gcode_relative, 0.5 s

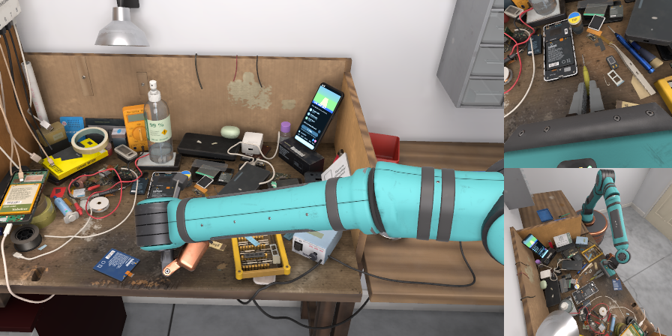R 458 859 17, 71 2 -71, 4 -100 0, 8. Camera -267 688 745, 79 2 -62, 3 -100 1

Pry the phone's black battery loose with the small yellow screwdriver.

G91 G1 X0.7 Y-0.1 Z21.1 A0.0 B0.0 C0.0 S0.1
